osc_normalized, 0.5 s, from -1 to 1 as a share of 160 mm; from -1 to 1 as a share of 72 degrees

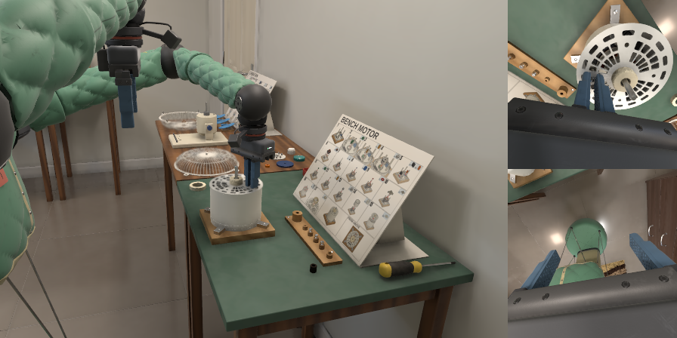R 453 -184 369, 0 0 -100, 0 -100 0, 110. L 729 -7 140, 0 0 -100, -56 83 0, 8. Camera 511 -948 540, 21 91 -35, 98 -22 3

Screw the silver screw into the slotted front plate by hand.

[0.000, -0.002, 0.000, 0.000, 0.000, 0.000, -1.00, 0.000, -0.001, -0.002, 0.001, 0.003, -0.829, 1.00]
